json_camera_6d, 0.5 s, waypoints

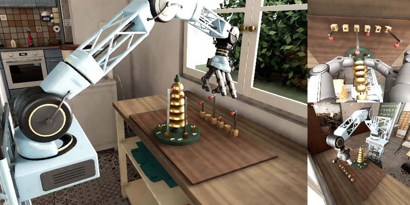R 276 -51 1150, -25 96 14, 41 23 -88, 24, tips 0 -25 157, 30 125 157, 0 23 160, -30 125 157. Base. Camera 529, -2 -94 -33
{"arm": {"position": [0.276, -0.051, 1.150], "rotation": [0.880, 0.163, 0.447, 0.406, 0.231, -0.884], "gripper": 0.024, "thumb": [0.000, -0.025, 0.157], "index": [0.030, 0.125, 0.157], "middle": [0.000, 0.023, 0.160], "ring": [-0.030, 0.125, 0.157]}, "base": [0.000, 0.000, 0.000]}

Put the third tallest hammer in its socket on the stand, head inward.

{"arm": {"position": [0.299, -0.023, 1.171], "rotation": [0.880, 0.164, 0.447, 0.406, 0.230, -0.884], "gripper": 0.025, "thumb": [0.000, -0.025, 0.157], "index": [0.030, 0.124, 0.157], "middle": [0.000, 0.023, 0.160], "ring": [-0.030, 0.125, 0.157]}, "base": [0.000, 0.000, 0.000]}
